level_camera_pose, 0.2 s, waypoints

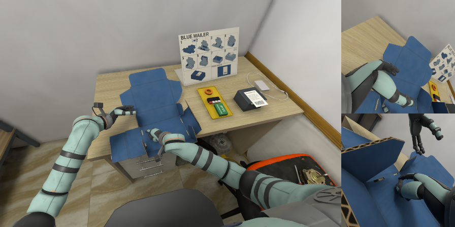R -66 626 312, -13 98 16, -60 -21 77, 0, tips 27 66 80, 26 96 100, 4 34 53. L -158 483 383, 92 18 36, 40 -53 -75, 70, tips 13 2 104, 18 -81 105, 3 -81 105. Base. Head -12 47. Camera 620, 2 80 60, 100 -2 0
R484657328487598516440479577000t500500500i500500500m500500500 L460621346592518536540447425070t500500500i500500500m500500500 B500500500 E500500

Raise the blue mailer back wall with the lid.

R484660325491599512438485577000i499464506 L459621346592520534539445426071m500499500 E503499
